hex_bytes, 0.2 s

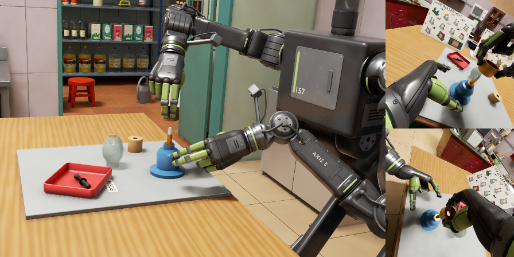R -31 289 1098, 0 100 0, -14 0 -99, 34, tips 15 22 124, 23 70 125, 6 72 125, -10 43 56, -22 42 51. L 23 376 1047, -68 50 53, 61 0 79, 96, tips 15 12 123, 24 -104 125, 6 -106 125, -10 -40 66, -22 -40 60. Base. Camera 459, 2 29 96, 100 -7 0

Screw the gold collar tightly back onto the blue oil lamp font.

7FE7FE815800800800CC58008008008008008008008008008008008008008008008008008008008008000007FB7AA8037FE84280680083B800800800800800800800800800800
